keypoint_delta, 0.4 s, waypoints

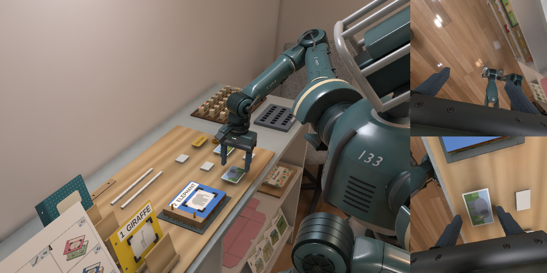R 114 767 1177, 0 100 0, -88 0 47, 69. L 141 562 377, 0 100 0, -28 0 96, 110. Base. Camera 827, 1 49 87, 100 -2 0

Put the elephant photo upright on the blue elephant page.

R499528500 L500500500
